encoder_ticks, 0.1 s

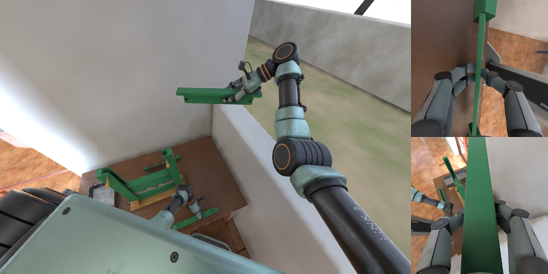R joints 68 -16 50 45 -108 21, 620 86 648, -15 73 -66, 98 21 1, 14, tips 0 -15 145, 12 16 146, -12 16 146. L joints -3 -4 58 21 -70 32, 280 101 39, -22 -41 -88, -70 -57 44, 2, tips 0 9 145, 12 -10 146, -12 -11 146. Torso joints 937. Base. Head 17 50. Camera 129 23 979, 61 19 -77, 29 -96 0
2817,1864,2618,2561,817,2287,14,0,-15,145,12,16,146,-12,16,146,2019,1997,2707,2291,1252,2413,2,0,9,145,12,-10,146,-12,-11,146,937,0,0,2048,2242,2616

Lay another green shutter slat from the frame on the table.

2815,1864,2622,2563,815,2289,0,0,5,135,12,-2,137,-12,2,140,2050,2001,2621,2302,1305,2393,0,0,-12,134,12,5,139,-12,7,138,937,0,0,2048,2241,2616
